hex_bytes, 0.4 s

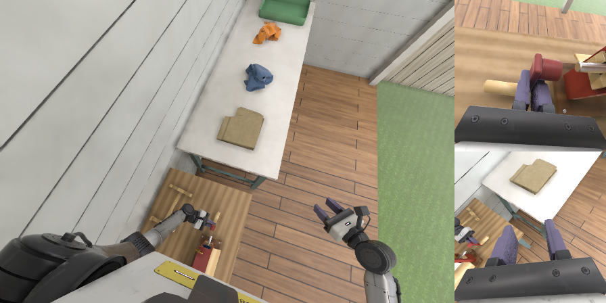R 343 611 28, -36 53 77, 91 0 42, 44. L -87 1010 -52, 78 51 -35, -41 0 -91, 7. Base. Camera 1102, 0 93 36, 100 0 0

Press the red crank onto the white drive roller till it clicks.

80080080080080080089782F81686391A93D775FFF800800800
